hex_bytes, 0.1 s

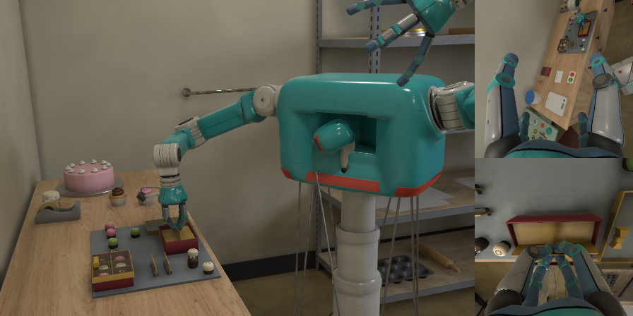R -198 536 1408, 6 100 -2, 52 -1 86, 0, tips 0 -6 124, 8 0 123, 0 7 123, -8 0 123. L 236 22 878, -75 58 32, 39 -1 92, 126, tips 0 73 123, 73 0 123, 0 -73 123, -73 0 123. Base. Camera 601, -1 23 97, 100 3 0

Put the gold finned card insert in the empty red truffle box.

7F180281D806822803FFF800800800800800800800800800800800800800800800800800800000800800800800800800800800800800800800800800800
